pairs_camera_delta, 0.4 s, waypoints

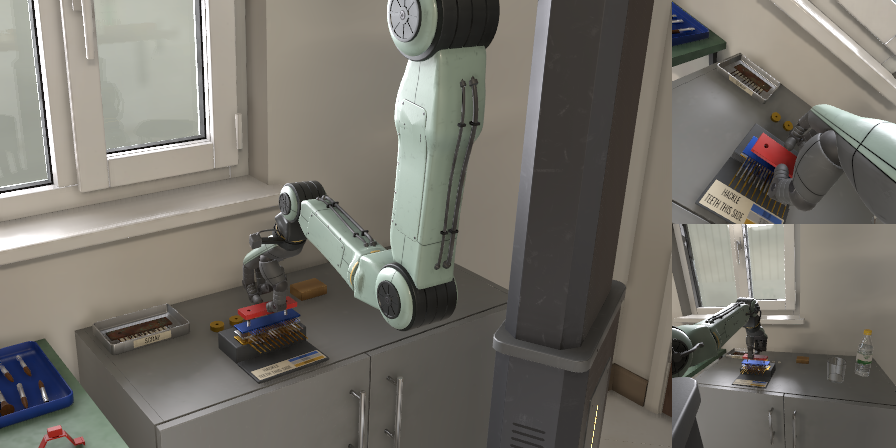R -135 167 1651, 4 97 22, -58 -16 80, 15, tips 22 33 129, 23 79 130, 8 54 76, -14 52 67. Base. Camera 1653, 2 -93 -36

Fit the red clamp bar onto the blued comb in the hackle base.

position x=+0 y=+10 z=+4 rotation rx=+0.1 ry=+0.0 rz=+0.0 grip=-15 thumb thumb_x=+0 thumb_y=+6 thumb_z=-3 index index_x=+1 index_y=-6 index_z=-2 middle middle_x=+0 middle_y=-1 middle_z=+1 ring ring_x=+0 ring_y=-1 ring_z=+0 | base forward=+0 left=+0 turn_left=+0.0
